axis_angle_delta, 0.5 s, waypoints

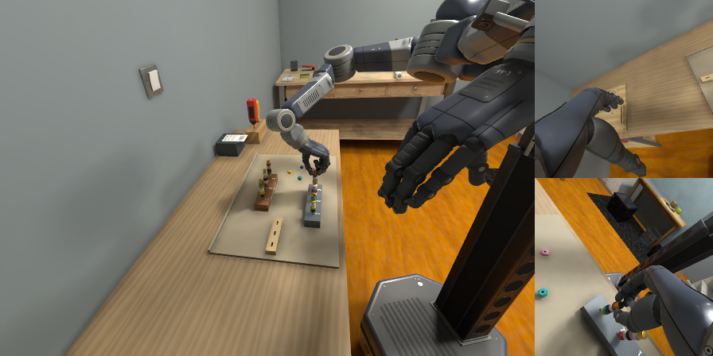R 428 -271 922, -1 0 -100, -100 -5 1, 10, tips 15 34 124, 24 60 125, 6 59 125, -10 40 66, -22 39 59. L 443 230 1206, 0 0 -100, -100 0 0, 96, tips 15 12 123, 21 -106 124, 4 -106 125, -13 -107 122, -28 -104 102. Base. Camera 669 457 1402, -9 -83 -55, -98 15 -8

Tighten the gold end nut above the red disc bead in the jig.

right position: -0.1 -0.2 -0.1; rotation: -0.01 0.00 -1.00 35.1; gripper: 0.6; thumb: 0.0 0.0 0.0; index: -0.1 -0.1 0.0; middle: 0.0 -0.8 0.0; ring: 0.0 0.0 0.0; little: 0.0 0.0 0.0
left position: 0.0 -0.1 0.0; rotation: -0.14 0.98 -0.16 0.1
base: 0.0 0.0 0.0
